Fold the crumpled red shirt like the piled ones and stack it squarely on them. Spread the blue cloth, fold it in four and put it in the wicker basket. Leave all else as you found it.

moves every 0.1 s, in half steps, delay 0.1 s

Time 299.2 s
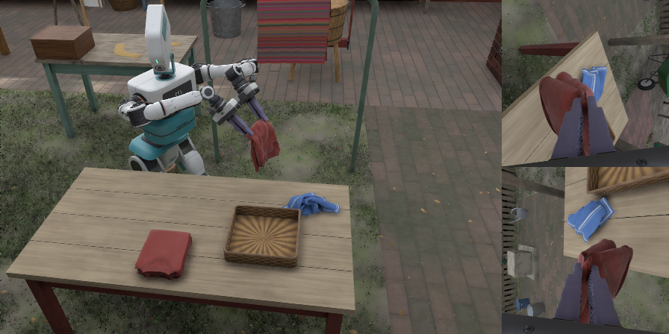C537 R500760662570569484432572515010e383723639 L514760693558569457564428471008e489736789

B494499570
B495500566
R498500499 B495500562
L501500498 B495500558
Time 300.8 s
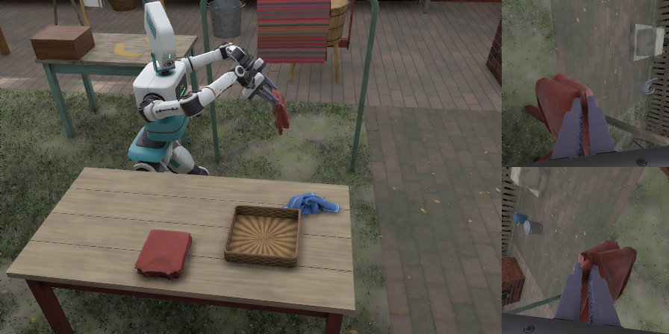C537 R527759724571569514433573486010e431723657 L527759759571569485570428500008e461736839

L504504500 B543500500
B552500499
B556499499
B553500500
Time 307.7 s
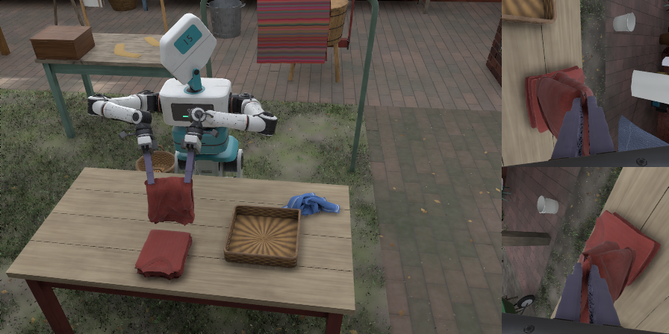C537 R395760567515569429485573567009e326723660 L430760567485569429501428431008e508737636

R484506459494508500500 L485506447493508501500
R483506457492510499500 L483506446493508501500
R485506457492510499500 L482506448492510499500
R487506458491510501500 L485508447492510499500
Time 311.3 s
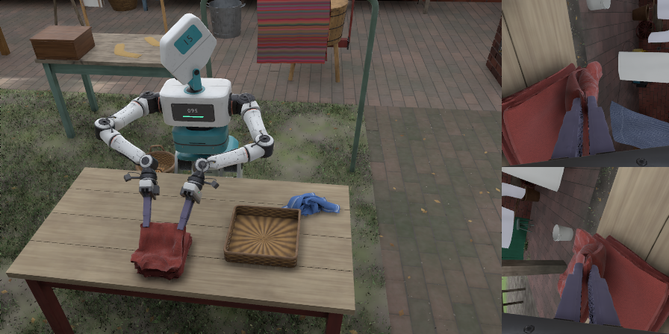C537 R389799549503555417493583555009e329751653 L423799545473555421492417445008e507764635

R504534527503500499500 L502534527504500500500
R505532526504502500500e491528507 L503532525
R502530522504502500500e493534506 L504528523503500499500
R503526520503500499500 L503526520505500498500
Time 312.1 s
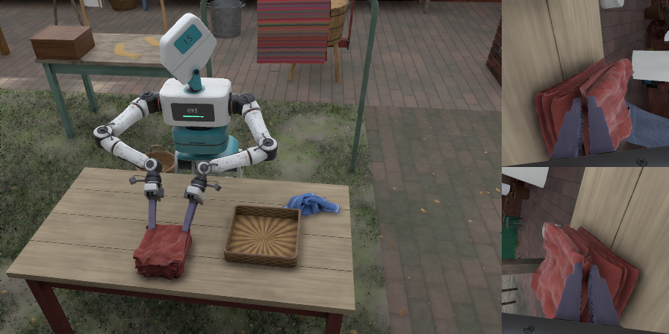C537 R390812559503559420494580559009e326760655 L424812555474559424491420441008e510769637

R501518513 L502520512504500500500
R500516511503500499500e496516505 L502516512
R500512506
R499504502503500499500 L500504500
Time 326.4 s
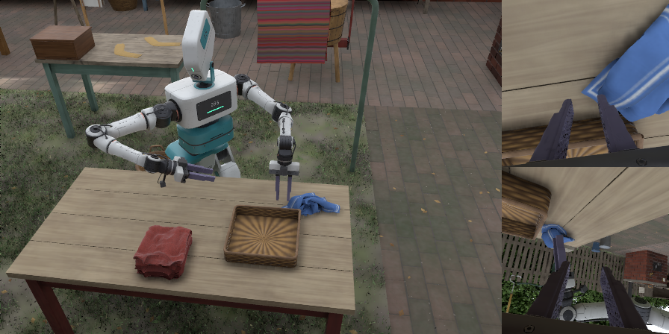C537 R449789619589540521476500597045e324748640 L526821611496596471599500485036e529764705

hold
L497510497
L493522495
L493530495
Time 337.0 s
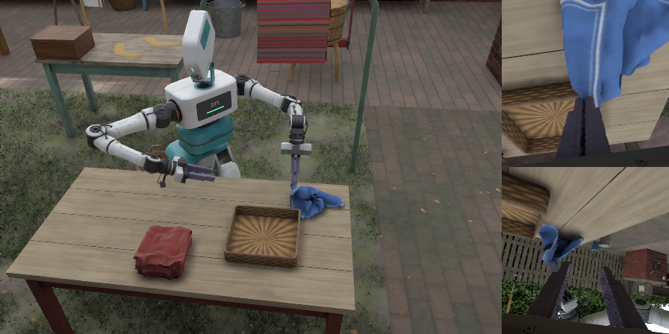C537 R449790619589541522476500597045e325749639 L537794611494584447599499488002e542759719

L470432511487496501500
L468434511487496501500
L467432508486496503500
L466432510486496503500
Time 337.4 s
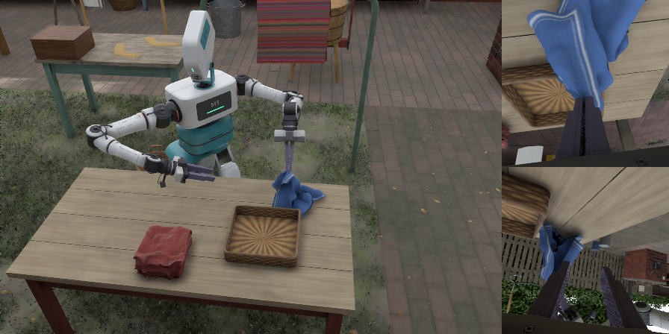C537 R449790619589541522476500597045e325749639 L529777613496577437600499492002e546756723

L466432510487496501500
L466434510487496501500
L466434510488496502500
L467436508488496502500
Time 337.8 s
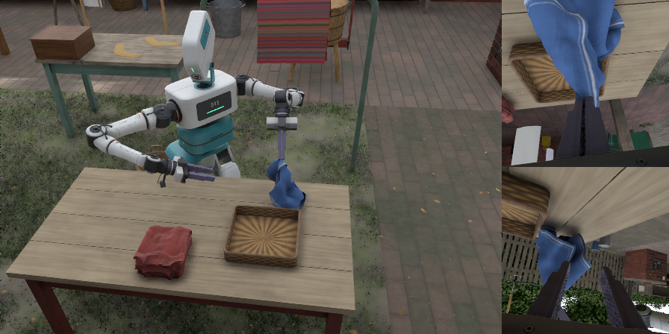C537 R449790619589541522476500597045e325749639 L522762616497571429600499496002e546752724

L465438507489498500500
L467444508489498500500
L469446507489498500500
L474450507491498501500
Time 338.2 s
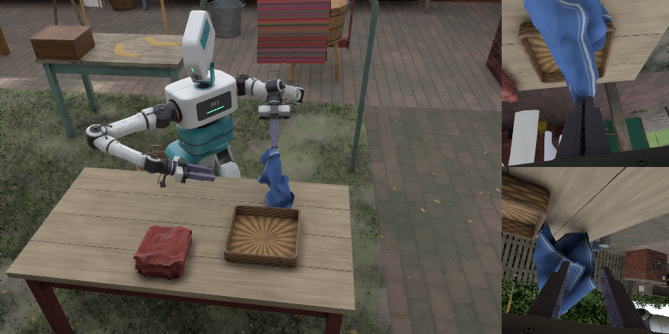C537 R449790619589541522476500597045e325749639 L514749618499564423600499498002e546747724

L474454505491498501500e495476496
L476462506493498501500e496476499
L481466505493498501500
L485474505
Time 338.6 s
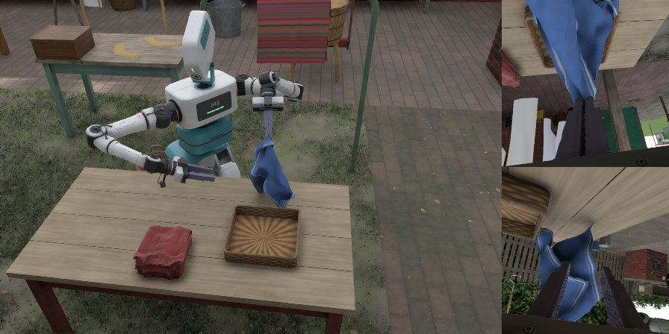C537 R449790619589541522476500597045e325749639 L509740619500560420600500500002e545743723

L488480502496498500500
L494490500
hold
L500500500
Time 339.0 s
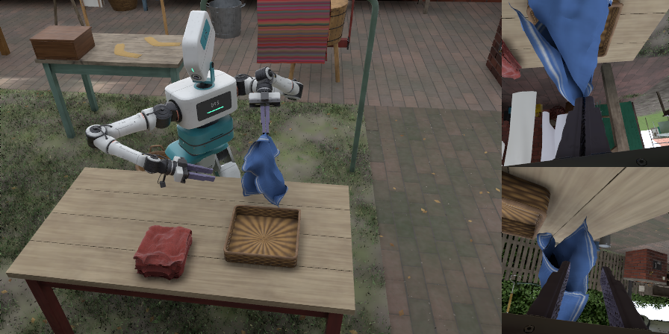C537 R449790619589541522476500597045e325749639 L508737619500558419600500501002e544742723

hold
hold
hold
hold
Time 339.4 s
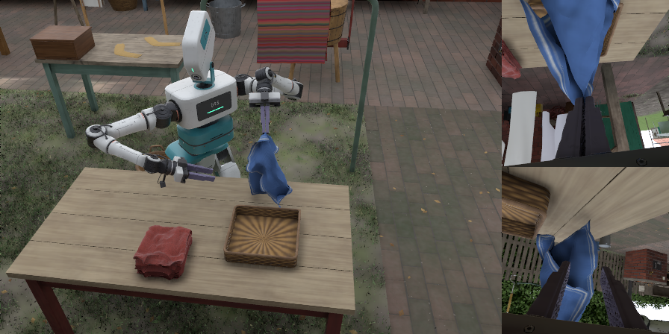C537 R449790619589541522476500597045e325749639 L508737619500558419600500501002e544742723

hold
hold
hold
hold
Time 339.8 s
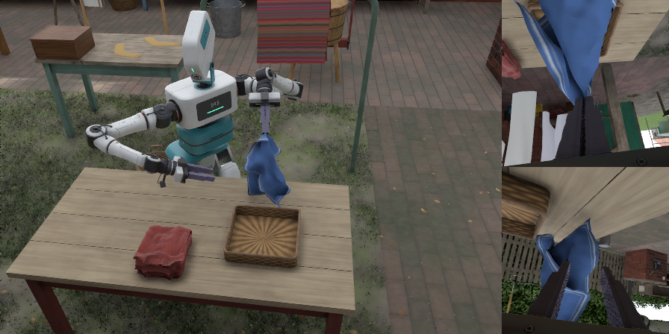C537 R449790619589541522476500597045e325749639 L508737619500558419600500500002e544742723

hold
hold
hold
hold
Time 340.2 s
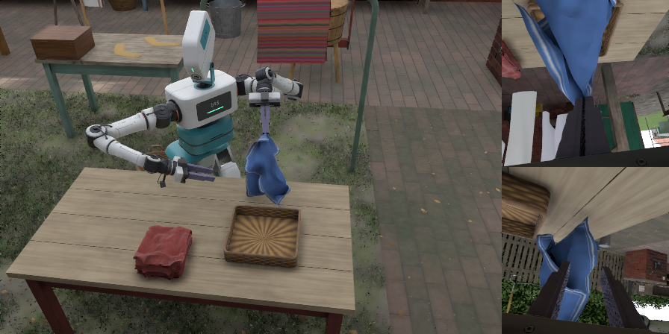C537 R449790619589541522476500597045e325749639 L508737619500558419600500501002e544742723

hold
hold
hold
hold
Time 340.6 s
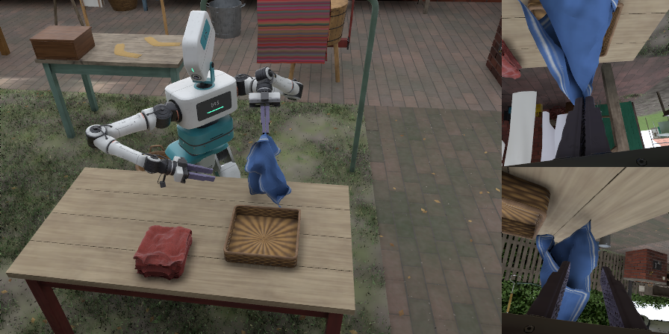C537 R449790619589541522476500597045e325749639 L508737619500558419600500501002e544742723

hold
hold
hold
hold
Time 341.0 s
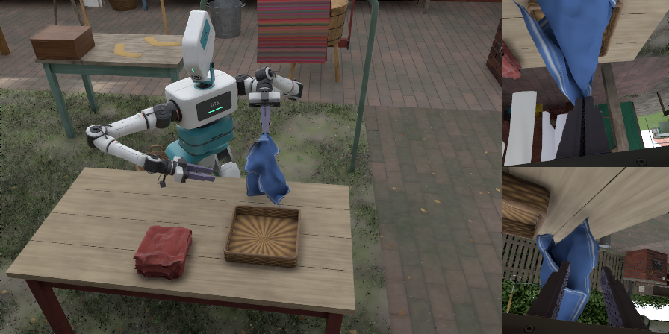C537 R449790619589541522476500597045e325749639 L508737619500558419600500501002e544742723

hold
hold
hold
hold
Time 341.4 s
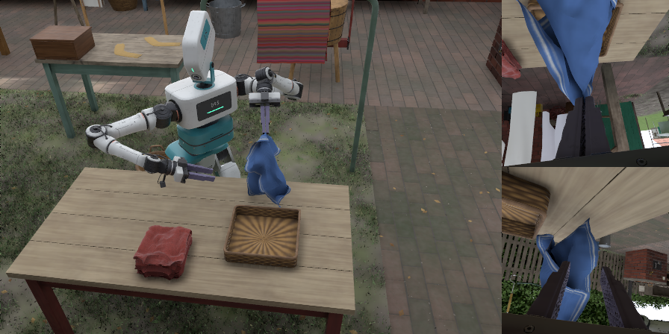C537 R449790619589541522476500597045e325749639 L508737619500558419600500501002e544742723

hold
hold
hold
hold
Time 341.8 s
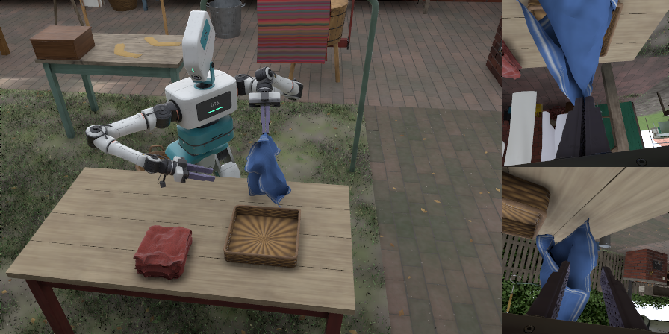C537 R449790619589541522476500597045e325749639 L508737619500558419600500501002e544742723

hold
hold
hold
hold
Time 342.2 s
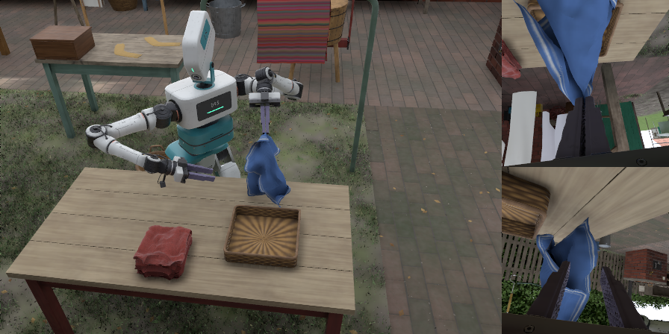C537 R449790619589541522476500597045e325749639 L508737619500558419600500501002e544742723

R504496500498502499500 L504498500500496500500
R512492498497506497500 L509494499500492500500
R520490497494510493500 L512492498500490500500
R525488497491512490500 L516490498498486499500
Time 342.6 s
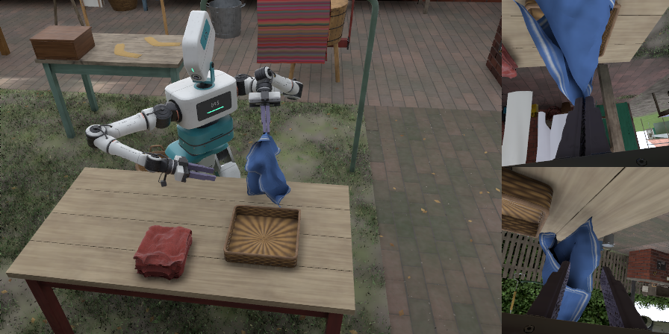C537 R452788618591539517480503598045e324749640 L509736619504558419600500505002e544740722

R527482496490514487500 L519490497498482499500
R533480494490516487500 L521488496498480499500
R537480493488518487500 L523486496499478497500
R539480494489518485500 L525486497499478497500
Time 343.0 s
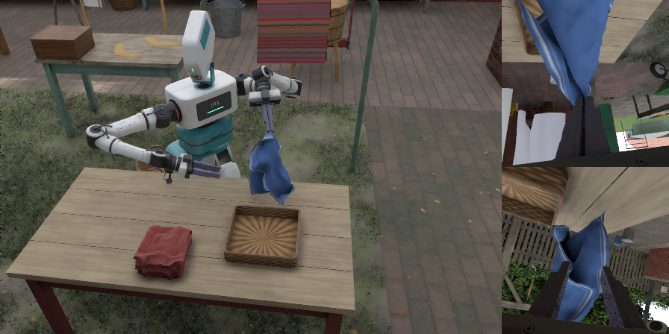C537 R460784617596529501495514599045e325749639 L514733618519557420597499522002e542737720

R523484496493510491500 L516490498500486500500
R507494499497504497500
Re500494500
hold
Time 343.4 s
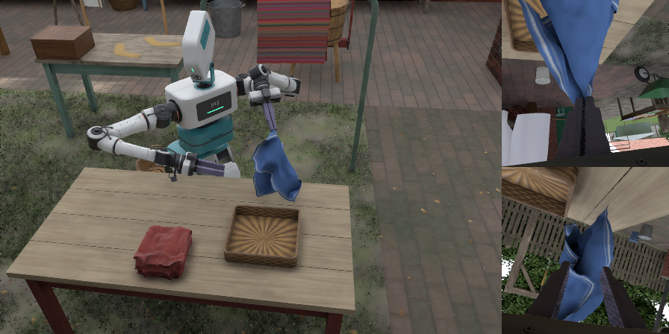C537 R462782617596526497499516599045e326749638 L516732618522557421596499526002e541735720

Re503488499 Le501500503
hold
hold
R502496501500500500503e503492499 L500498500
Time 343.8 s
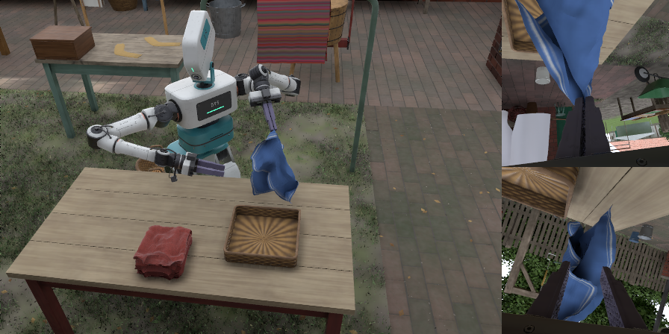C537 R462782617596526497499516599045e326748637 L516732618522557421596499526002e541735720

R516490498496506494500e507500492 L510494497498490499500
R536482497488516487500e516520481 L523488496498478499500
R545474494486520481500 L528484494498474499500
R546472493486522481500e528574473 L530480495498472499500e490488494
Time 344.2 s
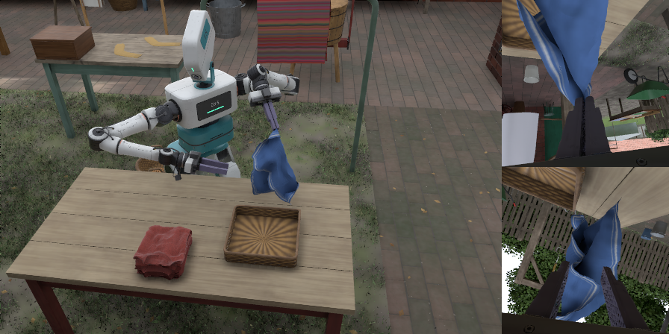C537 R468779616597518486509522597048e329752633 L520730617532556424592499539002e539732718

R546470493486524481500 L530484495498472499500e477478482
R546476488486526481500 L530482495498472499500
R544474492485522483500 L527484496498474499500
R542474493487520484500 L527484496498476499500
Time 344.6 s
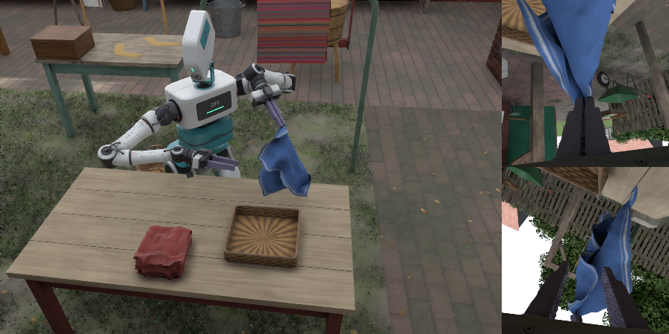C537 R478773614595503469529530591048e340774628 L526726616547555431582500557002e534727714

R539476494487518484500 L527484496501476498500
R536480495488518487500 L523486496501478498500
R531482497490516487500 L519488497498482499500
R527482498491514490500 L519490497498484499500
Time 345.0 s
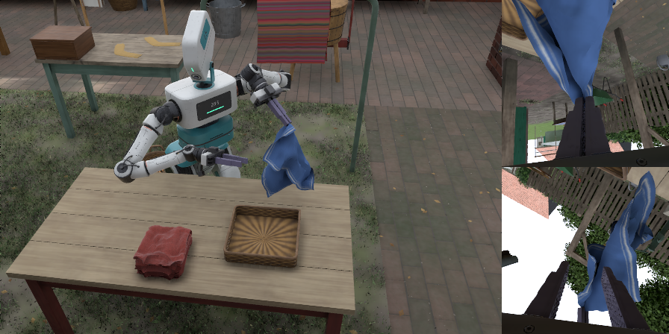C537 R487768613589488455546534582048e354792628 L532723615559555441571500571002e528723710

R520488497492510493500 L516492498498488499500
R514492497494506493500 L510494497498492499500
R509496499497504497500 L504496500498494499500
hold
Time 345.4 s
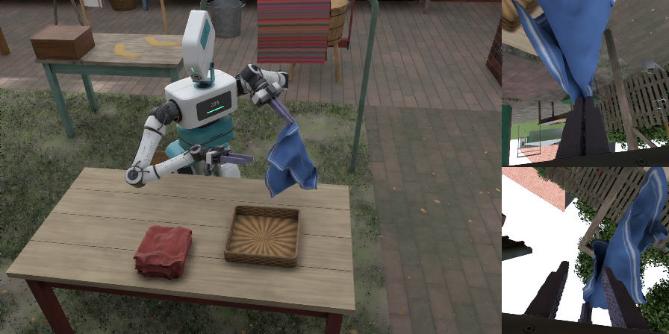C537 R490766613586483452551535579048e361799629 L534722614563554444566500575002e526722709

hold
hold
hold
hold
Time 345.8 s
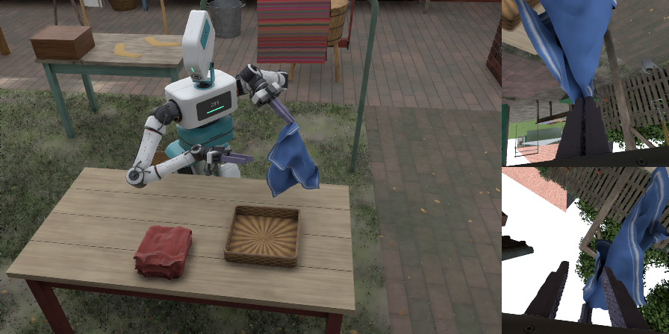C537 R490766613586483452551535579048e362799629 L534722614563554444566500575002e526722709

B500500498
B500500491
L500500500 B500500480
B500500467
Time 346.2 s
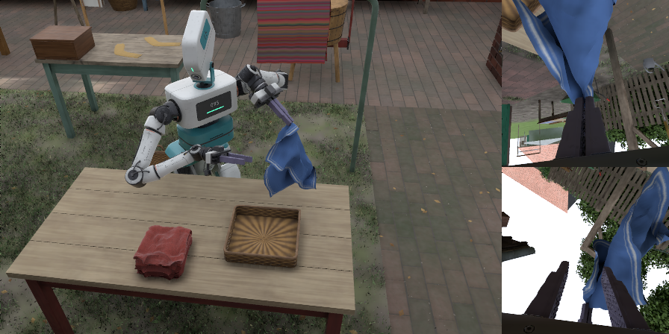C537 R486766611585483449553535577048e359799631 L531722611561554442569500573002e525722706

R498500499 L497500497 B500500455
B500500445
R498500499 B500500437
R498500499 B500500431
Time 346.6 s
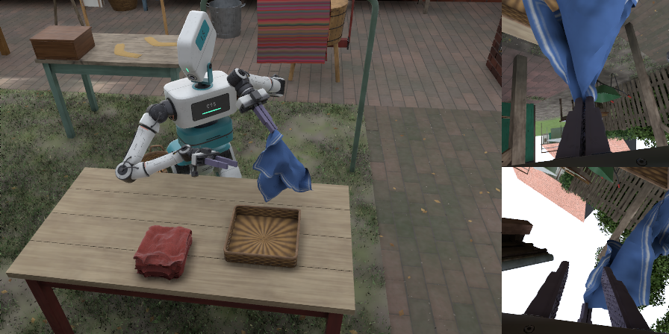C537 R465766602575484436565535567048e342799643 L509722595551554433579500561002e518722690

B500500427
L498498499500502500500 B500500426
B500500427
L499500502 B500500430
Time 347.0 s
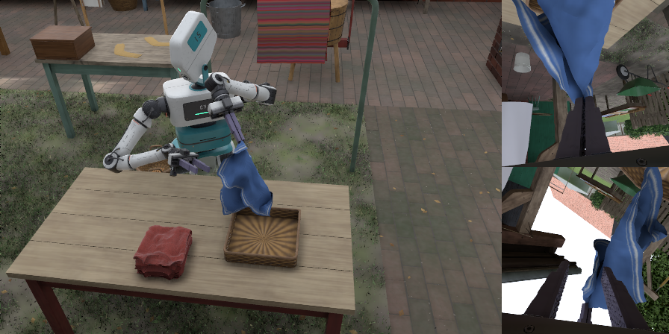C537 R434766597559484421578535551048e324799664 L475722580534554423591500541002e506722670

B500500435
B500500443
B500500453
L503500499 B500500463
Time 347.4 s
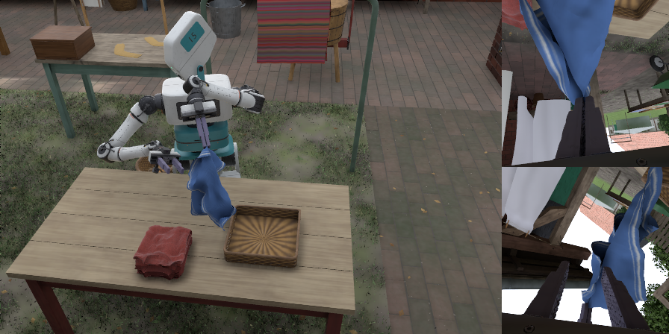C537 R408766597543483411587535535048e313799683 L445722573519554418597500522002e493722656

L504500500500500500500 B500500475
R503500499 B500500488
R504500500 L504500501 B494500491
B480500480
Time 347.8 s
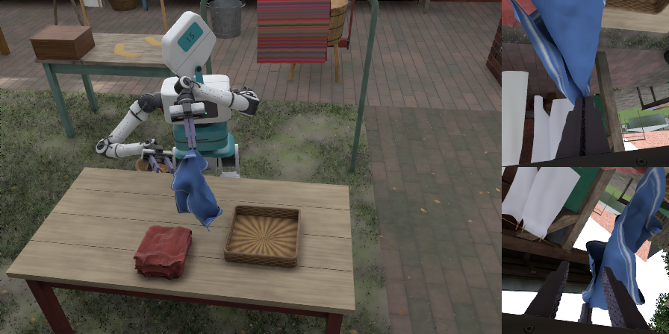C537 R402767599538484409588535531048e311799690 L438723574515554417598500518002e489722653

R499498504 L497496503 B464501462
R495496507 L493492508 B454502450
B452502448
R500500500 B458502454
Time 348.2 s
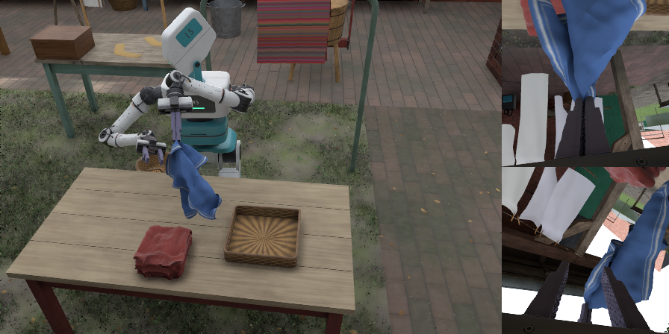C537 R382766625525483405592535518048e306799724 L414722594503554416600500503002e478722664

B471501468
B488501486
R503502493 L505504493
hold
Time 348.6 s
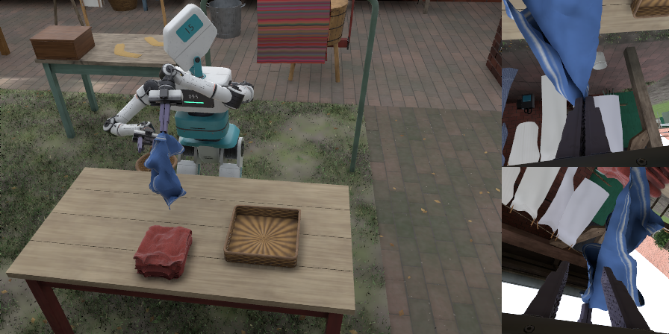C537 R378766632521483404592535514048e306799739 L409722600499554416600500499002e474722668

hold
L497498503
hold
hold
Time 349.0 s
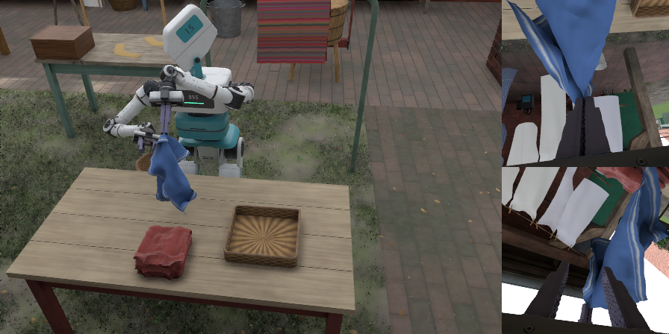C537 R378766631521483404592535514048e306799738 L409722599499554416600500499002e474722668

hold
hold
hold
hold
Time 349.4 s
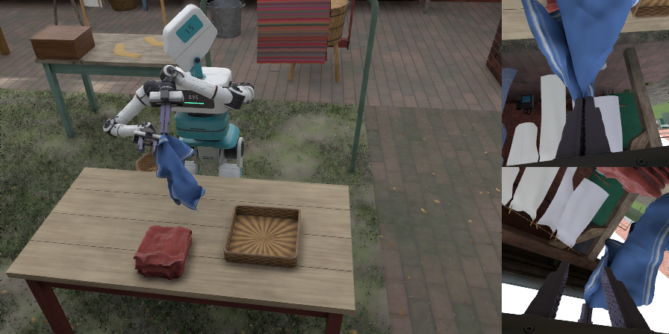C537 R378766631521483404592535514048e306799738 L409722599499554416600500499002e474722668

hold
hold
hold
hold
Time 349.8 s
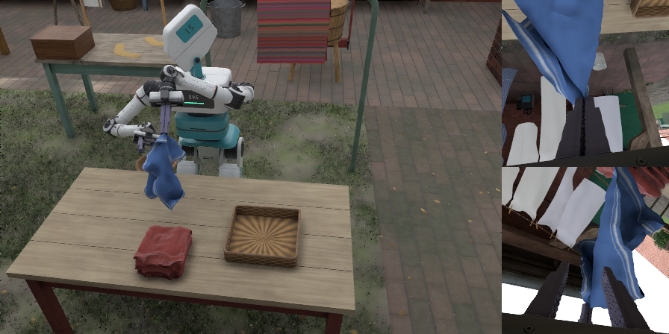C537 R378766631521483404592535514048e306799738 L409722599499554416600500499002e474722668

hold
hold
hold
hold
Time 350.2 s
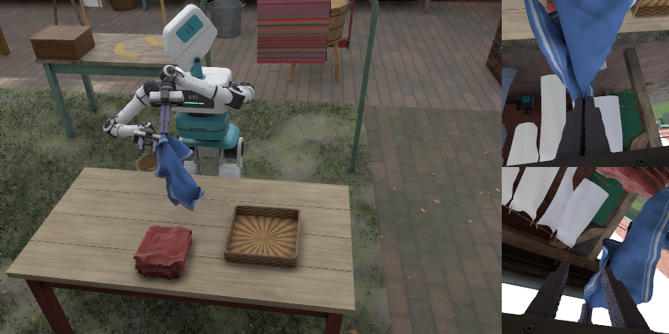C537 R378766631521483404592535514048e306799738 L409722599499554416600500499002e474722668

hold
hold
hold
hold
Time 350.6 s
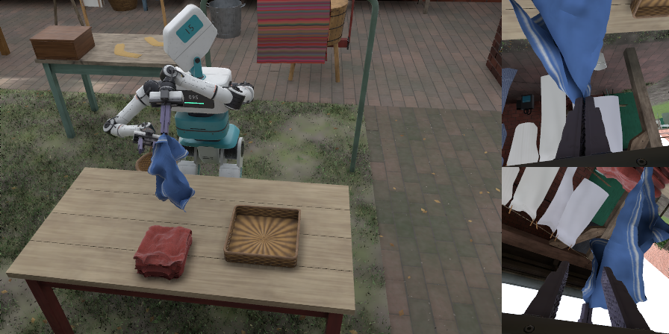C537 R378766631521483404592535514048e306799738 L409722599499554416600500499002e474722668

hold
hold
hold
hold
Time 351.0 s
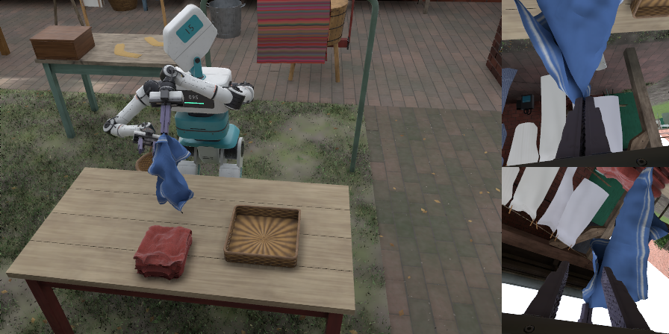C537 R378766631521483404592535514048e306799738 L409722599499554416600500499002e474722668

hold
hold
hold
hold
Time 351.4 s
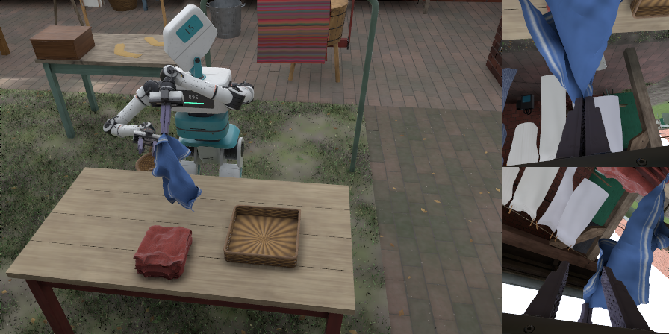C537 R378766631521483404592535514048e306799738 L409722599499554416600500499002e474722668

hold
hold
hold
hold
